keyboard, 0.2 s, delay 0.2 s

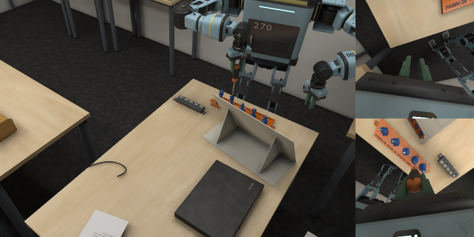R 299 895 1304, 1 100 -1, -94 0 -33, 32. L 674 1033 1195, 0 100 1, -39 -1 92, 21. Base. Camera 1898, 0 69 73, 100 0 0

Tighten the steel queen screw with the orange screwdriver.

R> x32
